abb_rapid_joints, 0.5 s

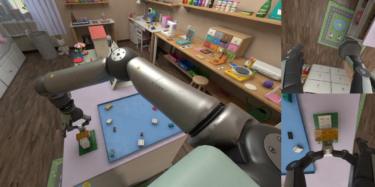R joints 99 -7 -115 64 -70 19 81, 576 65 111, 0 1 -100, 14 99 1, 19, tips 0 -20 129, 23 78 145, 0 17 131, -23 78 145. L joints -7 139 -13 100 -57 44 -159, 422 557 331, 0 0 -100, 0 -100 0, 126, tips 0 76 145, 23 -74 147, 0 -74 147, -23 -74 147. Torso joints 723. Base. Head -32 43. Camera 126 -40 674, 62 -38 -69, -52 -85 0
T_ROB_R: MoveAbsJ [99.0,-7.0,-114.8,64.0,-69.6,19.0,80.8], vmax, fine, tool0;
T_ROB_R: g_MoveTo 18.9;
T_ROB_R: Set_thumb [0.0,-19.7,129.0];
T_ROB_R: Set_index [23.0,78.2,144.8];
T_ROB_R: Set_middle [0.0,16.9,130.7];
T_ROB_R: Set_ring [-23.0,77.8,145.1];
T_ROB_L: MoveAbsJ [-7.1,138.9,-12.6,99.9,-57.5,43.7,-159.3], vmax, fine, tool0;
T_ROB_L: g_MoveTo 126.1;
T_ROB_L: Set_thumb [0.0,75.7,144.9];
T_ROB_L: Set_index [23.0,-74.1,146.5];
T_ROB_L: Set_middle [0.0,-74.1,146.5];
T_ROB_L: Set_ring [-23.0,-74.1,146.5];
Set_torso [723.2];
Set_base [0.0,0.0,0.0];
Set_head [-31.5,43.5];

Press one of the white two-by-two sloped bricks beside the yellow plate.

T_ROB_R: MoveAbsJ [99.1,-6.9,-114.8,64.2,-69.6,19.0,80.6], vmax, fine, tool0;
T_ROB_R: g_MoveTo 4.4;
T_ROB_R: Set_thumb [0.0,-13.3,125.5];
T_ROB_R: Set_index [23.0,78.3,144.8];
T_ROB_R: Set_middle [0.0,5.9,125.5];
T_ROB_R: Set_ring [-23.0,78.1,144.8];
